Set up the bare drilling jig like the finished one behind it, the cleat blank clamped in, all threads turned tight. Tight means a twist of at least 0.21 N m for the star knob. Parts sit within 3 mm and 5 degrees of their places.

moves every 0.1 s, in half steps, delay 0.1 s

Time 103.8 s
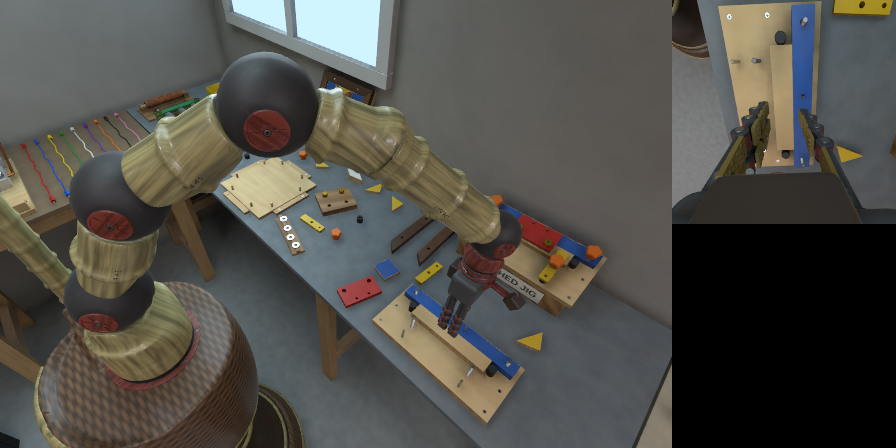C546 R564676350500600500575500566041e478545343

B520542499
B519542499
B515534500
B509519500
hold
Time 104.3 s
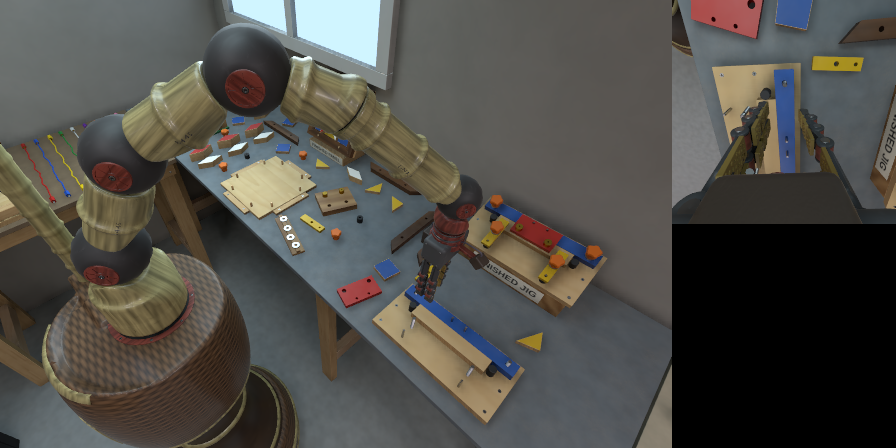C546 R555675372500600499575500566041e471545363

hold
hold
hold
hold
hold
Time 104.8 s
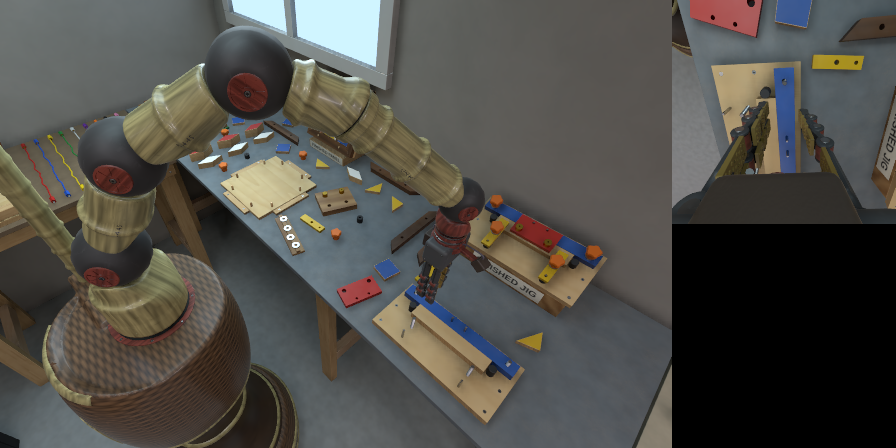C546 R556676371500600500575500566041e470545365

hold
hold
R491496513500502500489
R482496534500504500500
R470496561500508500500
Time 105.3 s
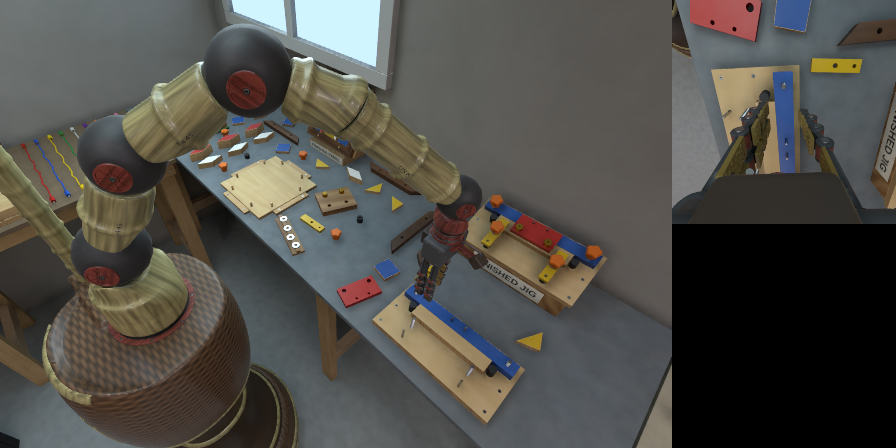C546 R555676373500600500576500565041e470544365

R463496580501512498500
R455496594500516500500
R451496601502520501500
R453496602502524501500
R453496602502528501500
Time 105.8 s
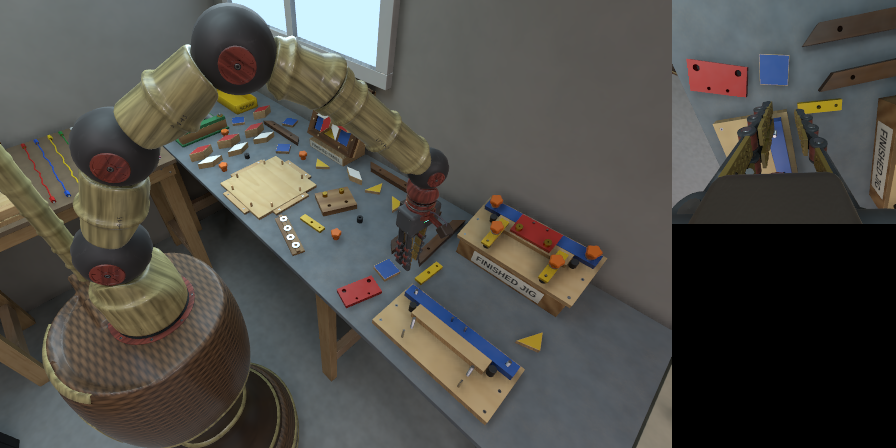C546 R546675394500600499583500556030e465542375

R453496602502534501500
R452496604502536501500
R451496603502536501500
R451496603502536501500
R451498601502534501500
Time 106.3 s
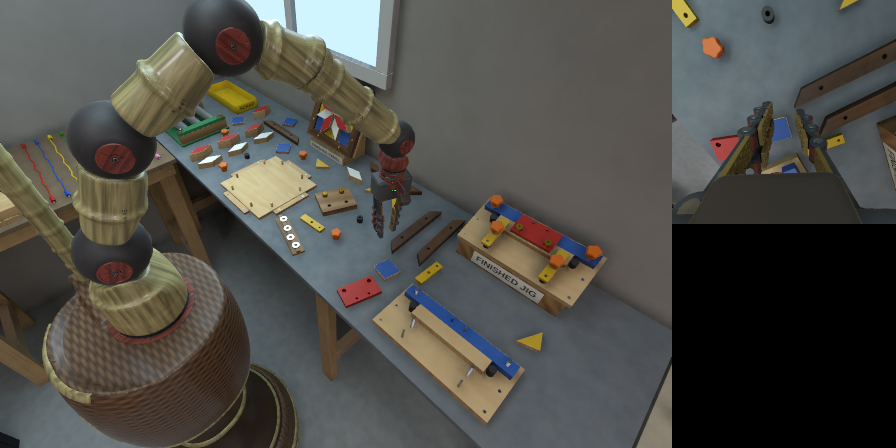C546 R533675424500600499597500525030e459541388

R453500602502532501500
R455506598503526499500
R460518590503522499500
R468532565502518501500
R480544542502514501500
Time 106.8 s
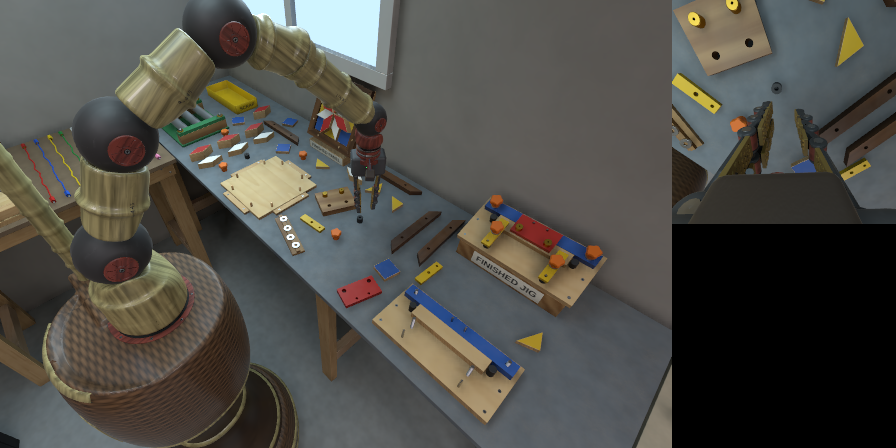C546 R521678450501600499600499500030e454543400

R492538520502508501500
R495528504502504501500
R499512497
hold
hold
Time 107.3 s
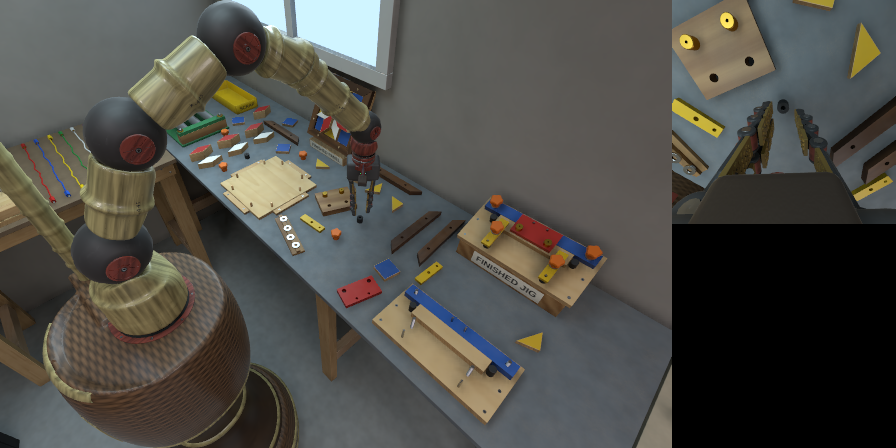C546 R520687454500600500600500494030e456548406

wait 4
R499496497
hold
R501498498
hold
hold
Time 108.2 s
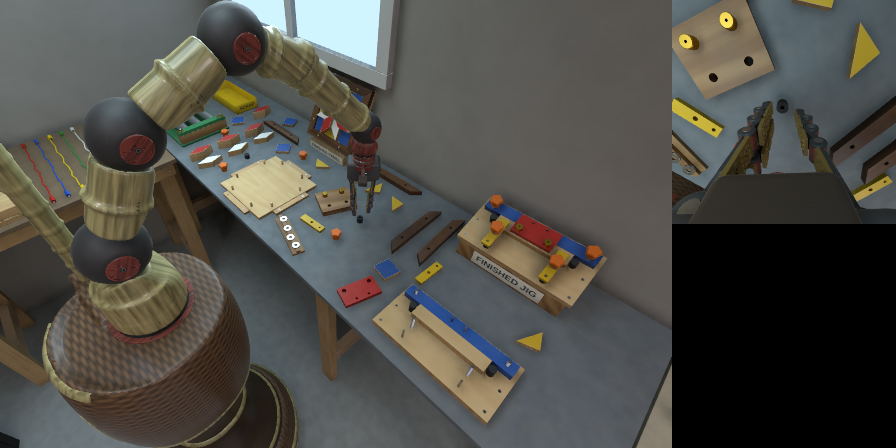C546 R520687454500600500600500494030e457548406

R496508498
R496522498
R496536498
R500538500
R498530499
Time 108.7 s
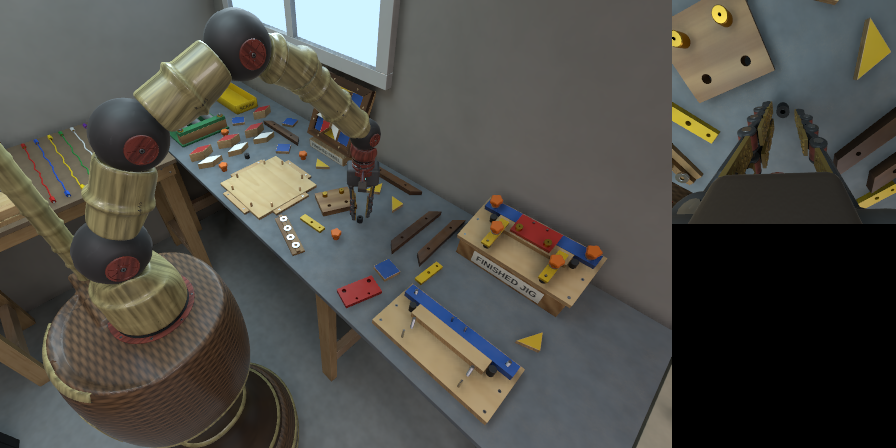C546 R520693454500600500600500494030e458551407

R498518499501502498500
hold
hold
hold
R498498499500500500480
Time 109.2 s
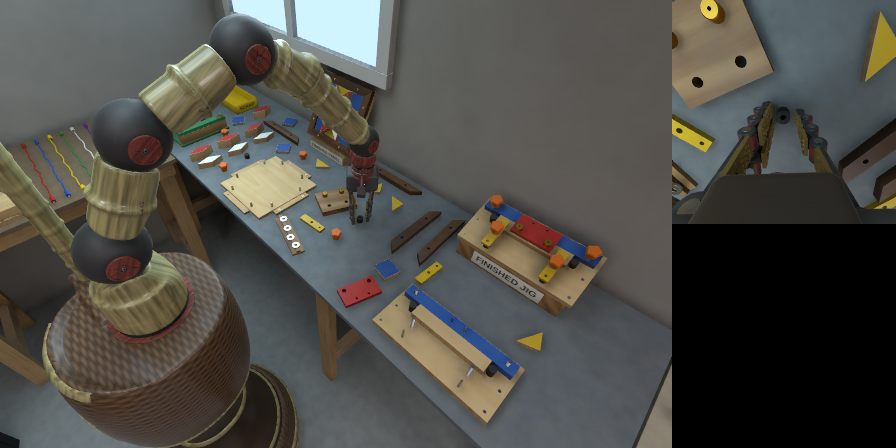C546 R520696454500600500600500494030e460553408

hold
R501498498
hold
hold
hold
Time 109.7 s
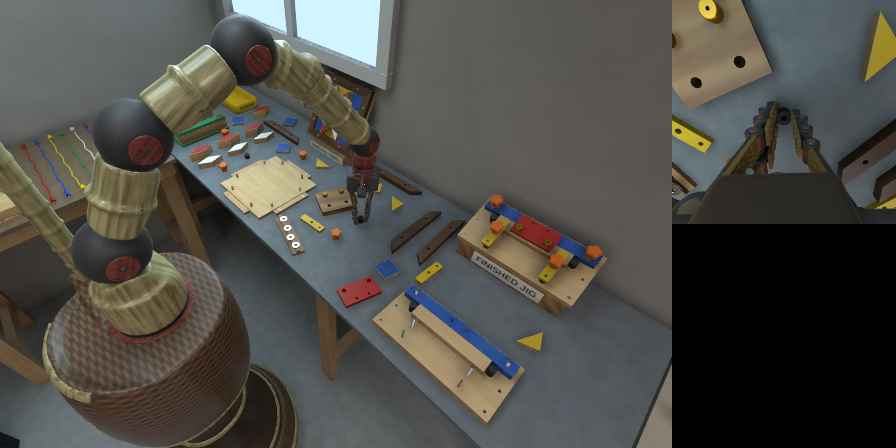C546 R520697454500600500600500494018e460554408

hold
hold
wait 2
R498482499
R498464499
R498442499
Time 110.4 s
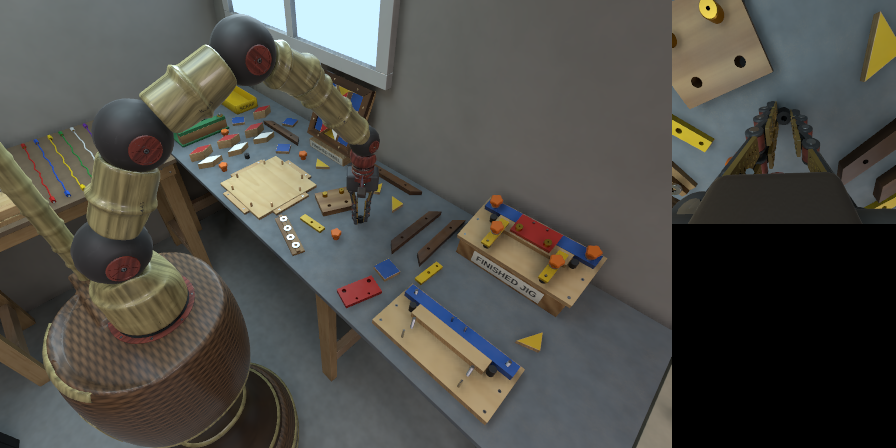C546 R520697454500600500600500494017e459553408

R498428495
R503418486
R507420474
R513432453
R522446432
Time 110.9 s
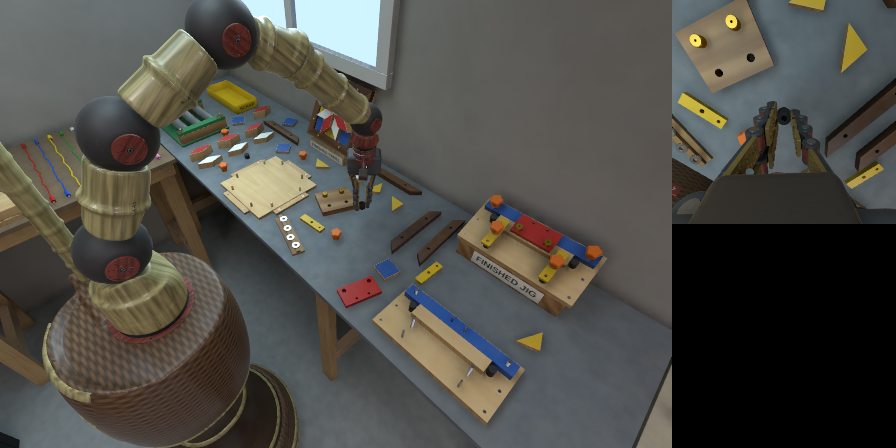C546 R520680452501600500600499494017e453543402

R529466411
R532482400
R534494396
R533498393
R533498393
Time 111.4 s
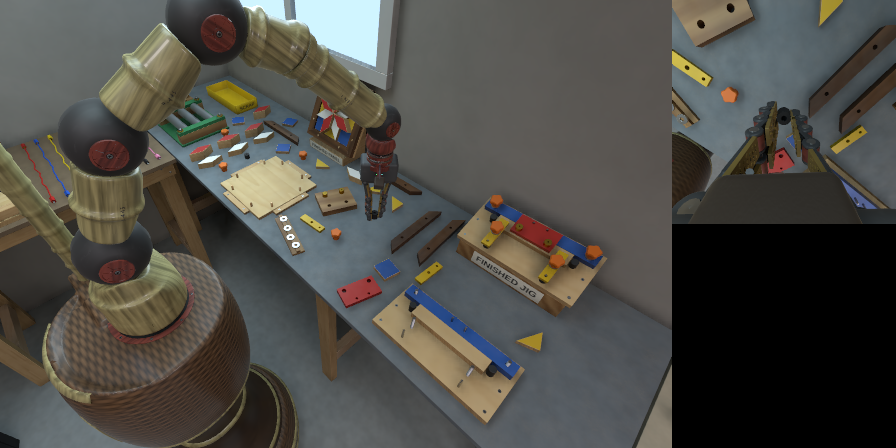C546 R528670429500600501600500493017e454537389

R532496395
R532498395
R532498395
R532498395
R532498395
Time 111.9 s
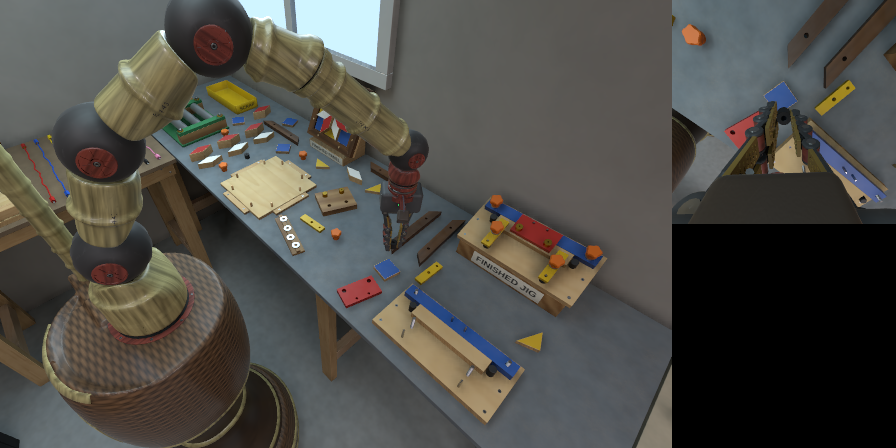C546 R537670401500600501600500494017e457537377

R532498395
R532496397
R532496397
R532496397
R532498395
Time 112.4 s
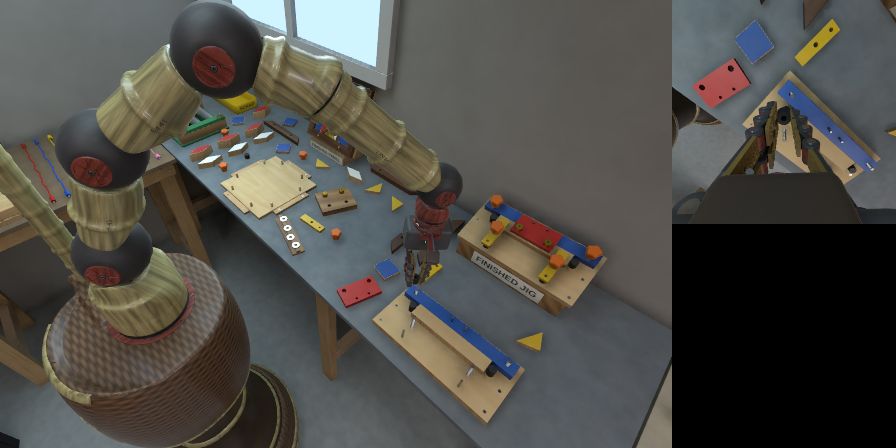C546 R546670375500600501600500494017e462539365

R532496395
R532496397
R532496397
R532496397
R531496399
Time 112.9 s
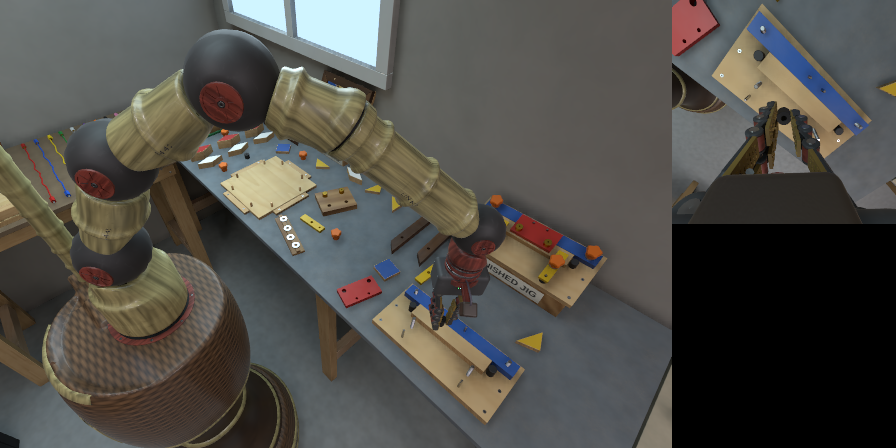C546 R555670348500600501600500494017e469543352

R528496408
R522500423
R516510448
R508518468
R500524487
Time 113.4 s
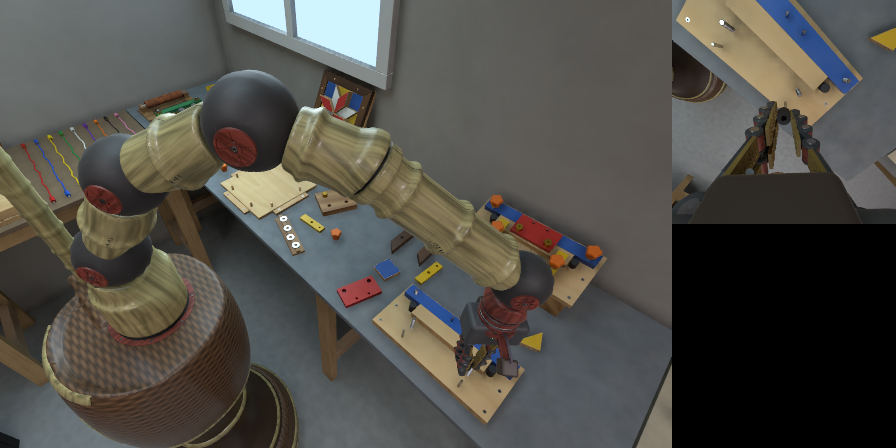C546 R563671323500600501600500493017e474549342

R497520496
R497512501
hold
hold
hold
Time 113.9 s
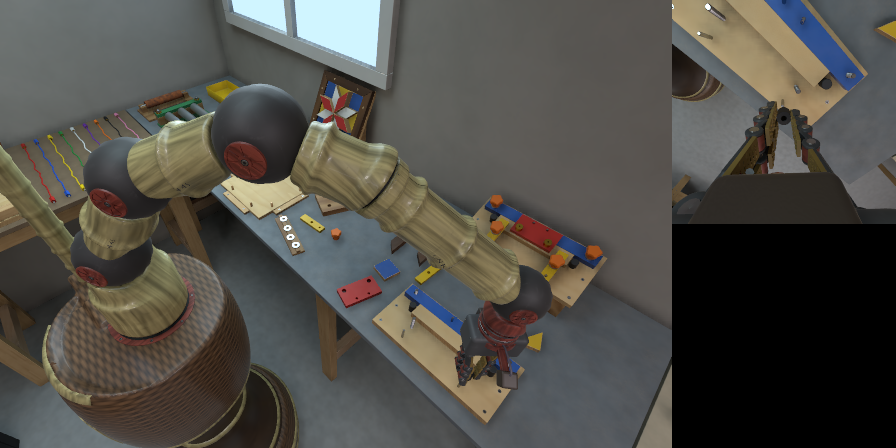C546 R564677321500600500600500494017e476552341

hold
hold
R496496500
R495494502
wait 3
R497508501
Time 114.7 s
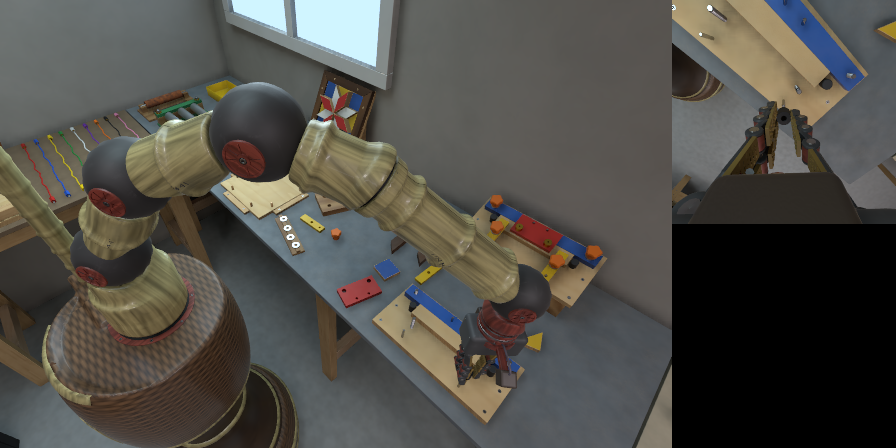C546 R563676321500600500600500493017e476552341

R495518502
R494526503
R496526503
R497524501
R498520499
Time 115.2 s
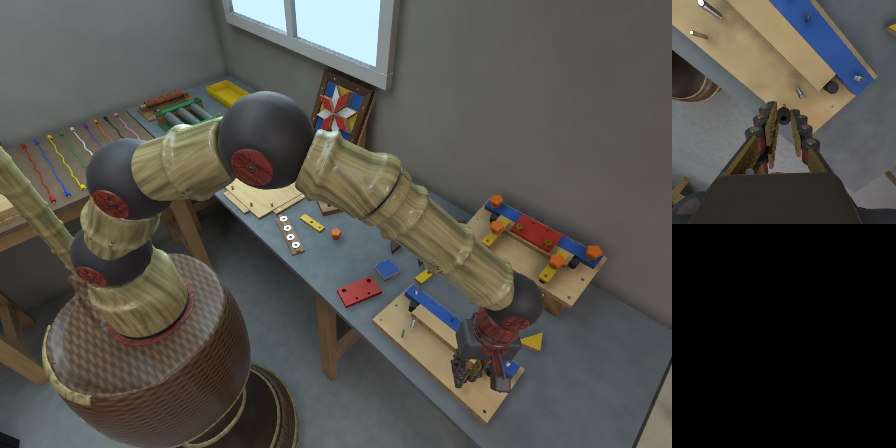C546 R563682322500600500600500493017e478554341

R496514498
R496508500
R496502500
hold
hold
R497506501
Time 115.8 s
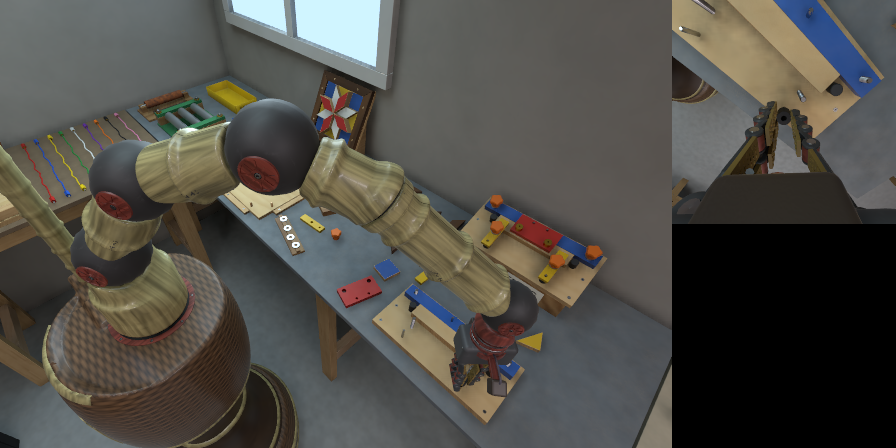C546 R563686321500600500600500494017e479556340

R497516501
R497524501
R498524499
R498518499
R498510499498500499510
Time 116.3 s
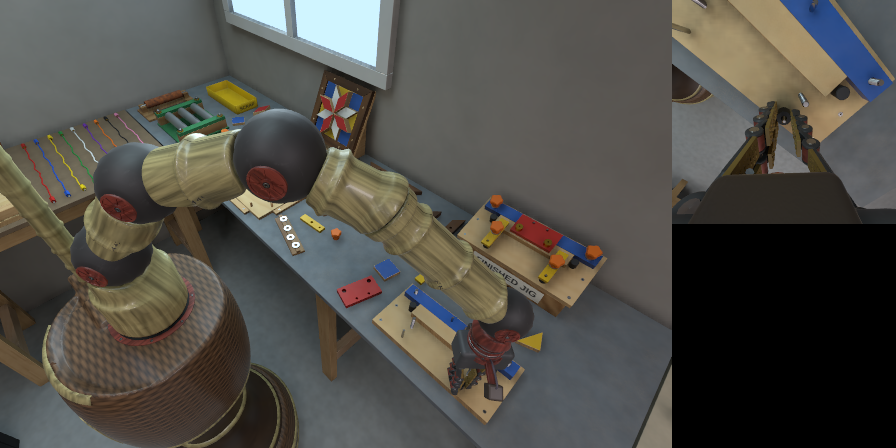C546 R563692321500600500600500494017e481559340

R497504501498500499508
hold
hold
hold
hold
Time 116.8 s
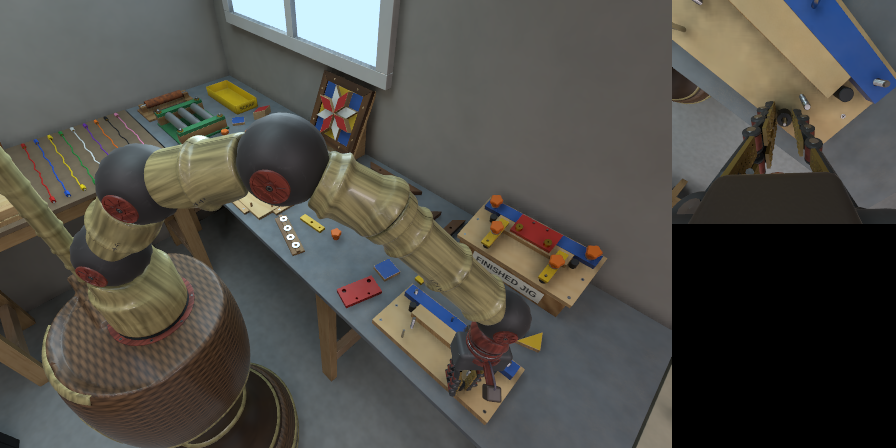C546 R563694321500600500600500494026e482560340

hold
hold
hold
R498496499
hold
hold
